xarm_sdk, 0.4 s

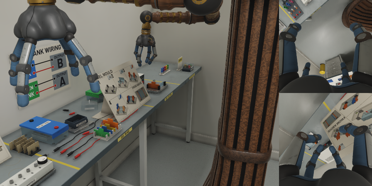R 478 -524 270, 5 -1 -100, 98 -19 5, 45, tips 0 -32 179, 73 0 179, 0 33 179, -25 0 179. L 403 632 499, 0 0 -100, 0 -100 0, 195, tips 0 110 179, 110 0 179, 0 -110 179, -110 0 179. Base. Camera 29 1175 702, 26 -90 -35, -96 -27 -2
right.set_servo_cartesian([477.6, -524.2, 270.2, 177.3, 0.3, 78.8])
right.set_gripper_position(197)
right.move_thumb(0.0, -32.3, 179.2)
right.move_index(72.5, 0.0, 178.8)
right.move_middle(0.2, 32.6, 179.1)
right.move_ring(-24.9, -0.1, 178.8)
left.set_servo_cartesian([403.1, 631.6, 498.9, -179.9, 0.2, 0.0])
left.set_gripper_position(850)
left.move_thumb(0.0, 109.7, 178.9)
left.move_index(109.7, 0.0, 178.9)
left.move_middle(0.0, -109.8, 178.8)
left.move_ring(-109.8, 0.0, 178.8)
base.move(0.0, 0.0, 0.0)

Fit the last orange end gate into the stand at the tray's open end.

right.set_servo_cartesian([490.6, -426.0, 271.0, 177.9, 0.0, 78.7])
right.set_gripper_position(199)
right.move_thumb(0.0, -31.9, 178.8)
right.move_index(71.5, 0.0, 178.5)
right.move_middle(0.3, 32.7, 179.1)
right.move_ring(-24.2, -0.1, 178.8)
left.set_servo_cartesian([402.9, 631.8, 499.0, -180.0, 0.2, 0.0])
base.move(-0.1, -0.2, 0.0)
